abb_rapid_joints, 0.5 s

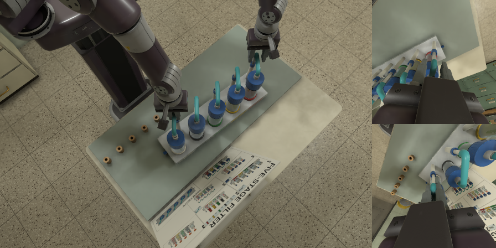R joints -22 45 30 84 -6 19 -110, 447 -44 1069, 4 -2 -100, 68 73 1, 13. L joints 18 52 26 79 5 21 116, 479 316 1052, 4 -2 -100, 67 74 2, 36. Torso joints 990. Base. Camera 716 -197 1854, -27 19 -95, 67 74 -4
T_ROB_R: MoveAbsJ [-21.6,44.8,30.2,84.0,-6.2,19.2,-109.7], vmax, fine, tool0;
T_ROB_R: g_MoveTo 13.3;
T_ROB_L: MoveAbsJ [17.7,52.1,25.6,78.9,4.6,21.3,115.5], vmax, fine, tool0;
T_ROB_L: g_MoveTo 36.3;
Set_torso [989.7];
Set_base [0.0,0.0,0.0];

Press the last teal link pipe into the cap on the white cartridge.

T_ROB_R: MoveAbsJ [-21.6,48.1,30.7,81.8,-6.9,17.6,-109.0], vmax, fine, tool0;
T_ROB_R: g_MoveTo 0.3;
T_ROB_L: MoveAbsJ [17.7,49.4,25.4,80.7,4.2,22.4,115.5], vmax, fine, tool0;
